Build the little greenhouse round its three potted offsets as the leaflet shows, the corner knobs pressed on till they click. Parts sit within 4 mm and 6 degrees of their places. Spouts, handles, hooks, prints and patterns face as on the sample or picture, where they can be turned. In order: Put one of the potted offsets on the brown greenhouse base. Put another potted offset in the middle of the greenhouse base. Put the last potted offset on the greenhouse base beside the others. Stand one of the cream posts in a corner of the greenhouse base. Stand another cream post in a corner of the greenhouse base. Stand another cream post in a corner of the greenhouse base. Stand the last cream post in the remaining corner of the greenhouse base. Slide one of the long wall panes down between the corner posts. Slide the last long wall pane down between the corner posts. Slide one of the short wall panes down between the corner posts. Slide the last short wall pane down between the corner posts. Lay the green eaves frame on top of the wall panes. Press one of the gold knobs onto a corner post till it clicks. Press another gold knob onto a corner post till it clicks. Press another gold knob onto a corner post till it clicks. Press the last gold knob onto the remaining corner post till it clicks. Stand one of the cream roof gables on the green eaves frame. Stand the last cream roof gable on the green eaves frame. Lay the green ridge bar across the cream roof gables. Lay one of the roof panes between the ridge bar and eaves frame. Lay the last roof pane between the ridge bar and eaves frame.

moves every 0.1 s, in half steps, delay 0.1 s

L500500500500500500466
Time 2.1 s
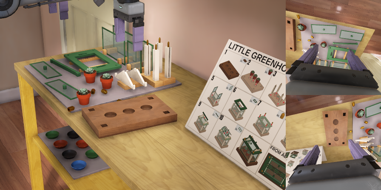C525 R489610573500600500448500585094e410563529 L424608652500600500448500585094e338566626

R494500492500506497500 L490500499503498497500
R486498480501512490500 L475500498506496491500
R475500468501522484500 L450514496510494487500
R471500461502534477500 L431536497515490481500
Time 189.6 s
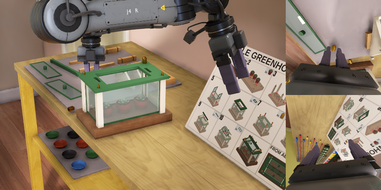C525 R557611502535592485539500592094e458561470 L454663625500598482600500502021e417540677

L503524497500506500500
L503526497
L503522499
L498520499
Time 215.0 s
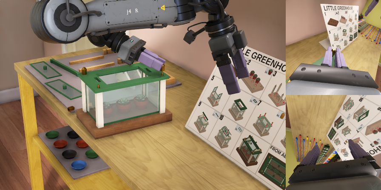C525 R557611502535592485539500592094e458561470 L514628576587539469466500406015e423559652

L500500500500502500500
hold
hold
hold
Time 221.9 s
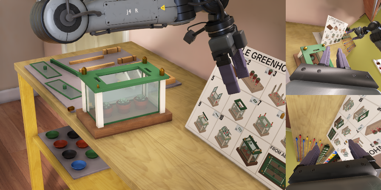C525 R557611502535592485539500592094e458562470 L483598591581539456482444419024e409531682

L403582525490470546500
L412594515496470553500
L422598507499472556500
L431598502503476558500
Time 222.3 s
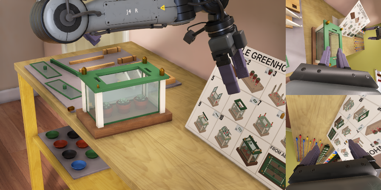C525 R557611502535592485539500592094e458562470 L462617596570565469523440423024e400529678

L438598496504480561500
L445598491504484561500
L453598483505488563500
L458596481505490563500
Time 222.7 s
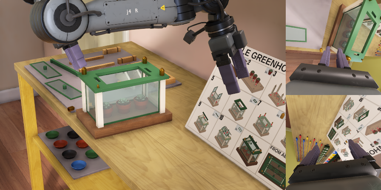C525 R557611502535592485539500592094e458561470 L448639594537591479557460428024e399535671

L465592480503494558500
L473586481501496551500
L486566487502498536500
L495542491500500520500
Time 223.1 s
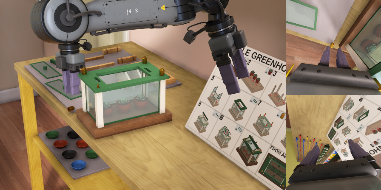C525 R557611502535592485539500592094e458561470 L441659590499599483572489431024e405547662

L497522497499500508500
hold
hold
hold
hold
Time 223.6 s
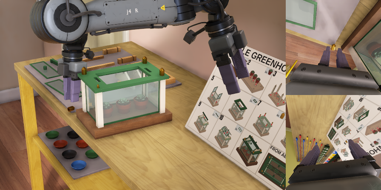C525 R557611502535592485539500592094e458561470 L441663589493598483572493431024e407551657

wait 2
L502512501500502500500
L502524501
L503526499
L503522499
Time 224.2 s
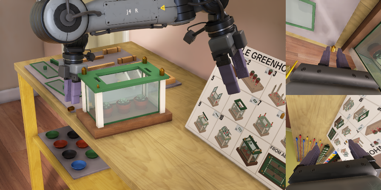C525 R557611502535592485539500592094e458561470 L441665589493598483572493431024e408552656

L503520499
L501518498
L499512497
hold
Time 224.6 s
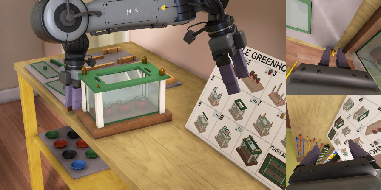C525 R557611502535592485539500592094e458561470 L441670589493598483572493431024e410554653

L499500502
L499498502500500500476
hold
L500500500
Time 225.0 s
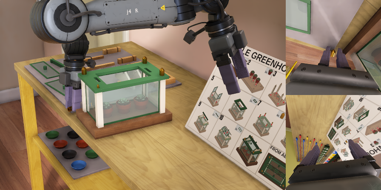C525 R557611502535592485539500592094e458561470 L441670589493598483572493431024e410554653

hold
hold
hold
hold
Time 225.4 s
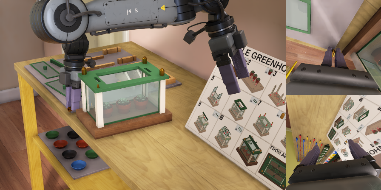C525 R557611502535592485539500592094e458561470 L441670589493598483572493431015e410554653

hold
L500482500497502497500
L497462501494502489500
L491452500490506474500
L486446496485510460500
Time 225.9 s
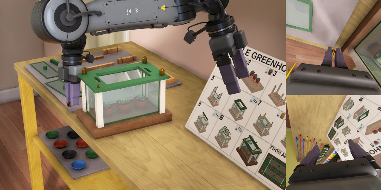C525 R557611502535592485539500592094e458561470 L441665589499598480570486430015e408551657

L482442492481514450500
L483438488481518445500
L487436481486524443500
L493436473490528443500
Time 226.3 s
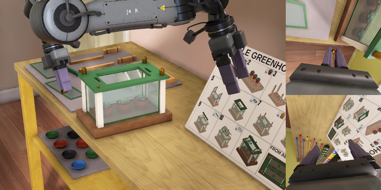C525 R557611502535592485539500592094e458562470 L437652587531588465549453426015e402541667

L503438464496528446500
L513442460500528445500
L523446453507528446500
L533450451513526447500
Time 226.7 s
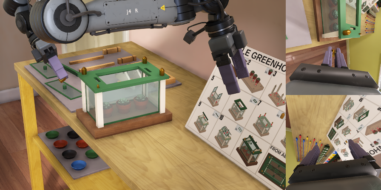C525 R557611502535592485539500592094e458562470 L438638579555569454508440420015e398539667

L542458451520522445500
L546462451524518445500
L551464449526512446500
L555470450526506446500
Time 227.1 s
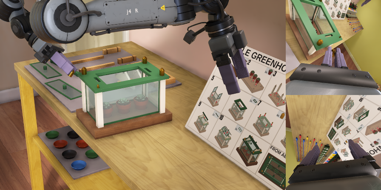C525 R557611502535592485539500592094e458561470 L448629568573550453473458413015e397544659

L562476449526500446500
L564480450523496449500
L559490456520492456500
L550502466514492464500
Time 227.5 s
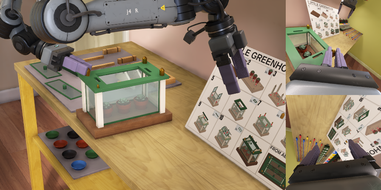C525 R557611502535592485539500592094e458561470 L462624557589525461463489408015e399553642

L532516477508494477500
L513524490505496489500
L503516499502498496500
L500506500
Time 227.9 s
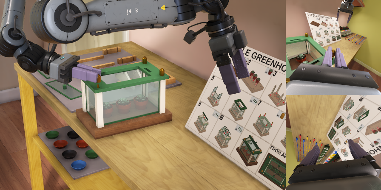C525 R557611502535592485539500592094e458561470 L468627552593513466466500406015e402558625

hold
hold
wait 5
L500506500
L500510500501500498500
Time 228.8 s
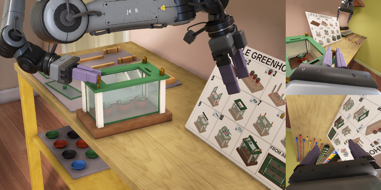C525 R557611502535592485539500592094e458561470 L468627553593513466466500406015e402558624

L498512499
L498512499
L500508500
hold
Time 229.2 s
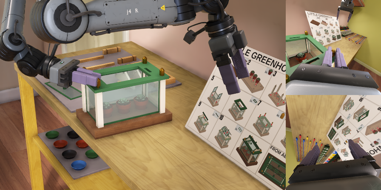C525 R557611502535592485539500592094e458561470 L467630552593513466466500406015e403558621

hold
hold
L499506502
L499512502
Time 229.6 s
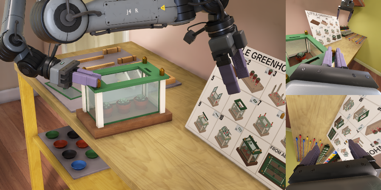C525 R557611502535592485539500592094e458561470 L467630552593513466466500406015e403558620

L500510500499500502500
L499508502501500503500
hold
hold
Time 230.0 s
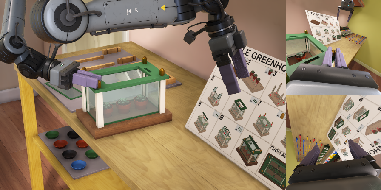C525 R557611502535592485539500592094e458561470 L468631553593512466466500406015e403558619

L499504502
L500502500501500503512
hold
hold
hold
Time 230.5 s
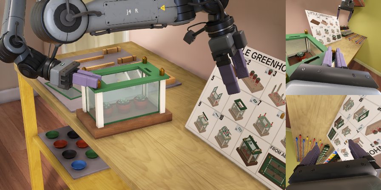C525 R557611502535592485539500592094e458562470 L468631553593512466466500406015e403558619

hold
hold
hold
hold
L503488499
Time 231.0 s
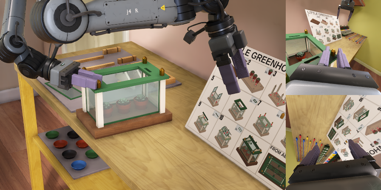C525 R557611502535592485539500592094e458562470 L468631553593513466466500406027e403558619

L506476496
L508474497
L508478497
L504486500
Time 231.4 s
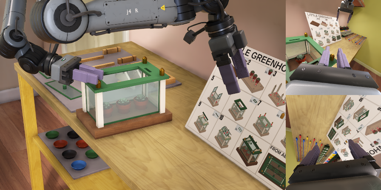C525 R557611502535592485539500592094e458561470 L469627552593513466466500406027e403558623

hold
hold
L500500500500500500474
hold
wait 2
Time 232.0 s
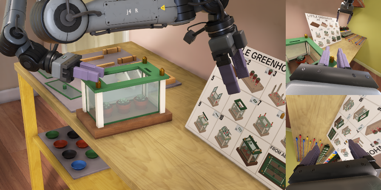C525 R557611502535592485539500592094e458561470 L469625552593513466466500406027e403558625

hold
hold
hold
hold
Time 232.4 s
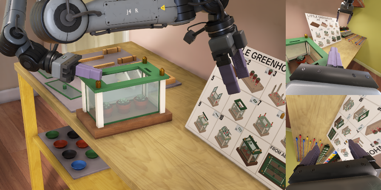C525 R557611502535592485539500592094e458561470 L469625552593513466466500406000e403558625

L500502500
L500506500
L499510502501500503500
L498512504
L498518505503500503500
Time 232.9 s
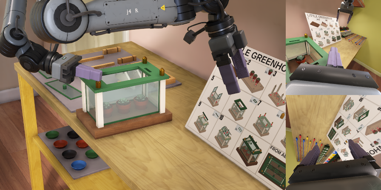C525 R557611502535592485539500592094e458561470 L469626552593513466466500406000e403558625

L498522505
L497526507504500506500
L495528506503500508500
hold
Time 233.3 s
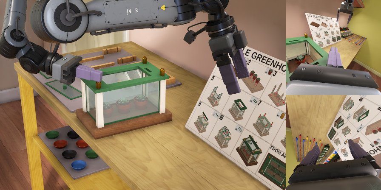C525 R557611502535592485539500592094e458561470 L470626552593512466466500406000e403558623

hold
L495518506506500507500
L497508503504500506500
L497500501503500503500
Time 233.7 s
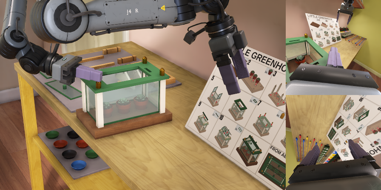C525 R557611502535592485539500592094e458562470 L469626552593512466466500406000e403558623

L501494498501500503500
L501494498
L501496498500500500500
L500500500
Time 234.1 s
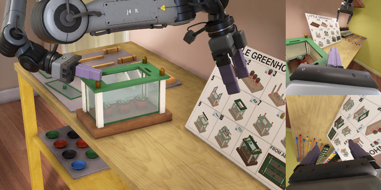C525 R557611502535592485539500592094e458562470 L469625552593513466466500406000e403558625

hold
hold
hold
L500480504497500503500
L502462514491496505526
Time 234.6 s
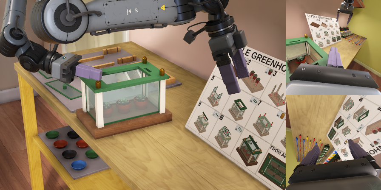C525 R557611502535592485539500592094e458561470 L469625552593512466466500406000e403558624

L509466539482492507500
L515474559471488511500
L520484583462480516500
L521494595455472517500
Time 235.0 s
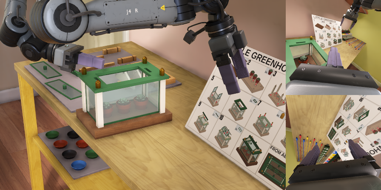C525 R557611502535592485539500592094e458562470 L471618560594514470472485405000e400555635

L522502598453466516500
L522506593455464517500
L519512590459462519500
L518514587461458520500
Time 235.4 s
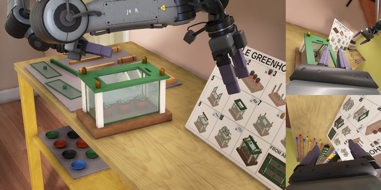C525 R557611502535592485539500592094e458562470 L476618581597519487498450413026e395551641

L518516582462456520500
L517518580466456522500
L513520578467454525500
L512522576468454527500
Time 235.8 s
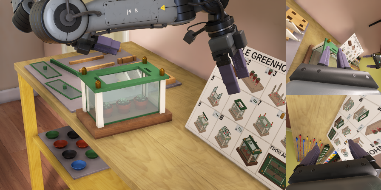C525 R557611502535592485539500592094e458562470 L480622600593535511533431436026e390547641

L511522573470456528500
L510522570471458531500
L508526569470458533500
L508528569470460533500
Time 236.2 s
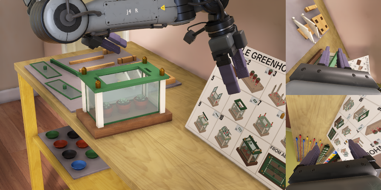C525 R557611502535592485539500592094e458562470 L483627617576558529565430471026e388545641

L509528568469462534500
L508530565468464536500
L509530559469468534500
L509530554470470533500e514504513
